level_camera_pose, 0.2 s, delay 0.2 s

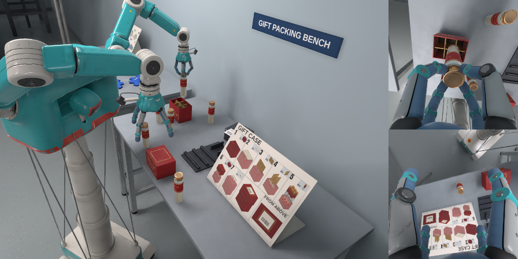R -119 499 753, 0 100 0, 48 0 88, 126, tips 0 -73 123, 72 0 123, 0 72 123, -72 0 123. L -39 620 1501, 1 100 1, 100 -1 -8, 29, tips 0 22 123, 21 0 123, 0 -20 123, -22 0 123. Base. Camera 916, 2 56 83, 100 -4 0
R470625438500600500548500588126t500500500i500500500m500500500r500500500 L490655625501600501600499492029t500500500i500500500m500500500r500500500 B500500500

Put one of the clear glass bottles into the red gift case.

L490662628502600501597499477014t500489495i485500493m500516492r517500492
